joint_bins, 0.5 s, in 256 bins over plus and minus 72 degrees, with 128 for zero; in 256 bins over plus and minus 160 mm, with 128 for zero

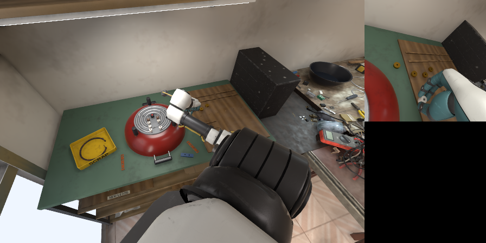R joints -2 37 99 0 -93 85, 364 -526 109, 0 -1 -100, 14 -99 1, 6, tips 15 37 124, 24 58 125, 6 59 125, -10 42 58, -21 41 53. Torso joints 455. Base. Head -51 51. Camera 38 -64 732, 40 -49 -78, -78 -63 0

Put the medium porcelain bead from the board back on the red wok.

116 145 150 146 138 112 0 128 127 128 128 129 128 128 129 128 128 128 127 128 129 127 128 128 128 128 128 128
